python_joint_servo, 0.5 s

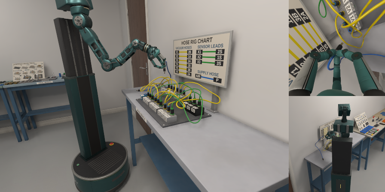R joints -32 20 108 -14 -63 -136, 549 304 1110, 36 47 -80, -93 11 -35, 4, tips 0 -11 152, 6 4 150, -11 6 151. Torso joints 809. Base. Camera 1156 -603 1230, -63 71 -30, 76 65 -6
arm.servo_j([-0.564, 0.357, 1.883, -0.251, -1.096, -2.376])
arm.gripper.move(0.004)
arm.move_thumb(0.000, -0.011, 0.152)
arm.move_index(0.006, 0.004, 0.150)
arm.move_middle(-0.011, 0.006, 0.151)
torso.move(0.809)
base.move(0.000, 0.000, 0.000)

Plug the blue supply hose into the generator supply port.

arm.servo_j([-0.524, 0.381, 1.841, -0.224, -1.062, -2.396])
arm.gripper.move(0.000)
arm.move_thumb(0.000, -0.008, 0.150)
arm.move_index(0.005, 0.003, 0.148)
arm.move_middle(-0.005, 0.003, 0.148)
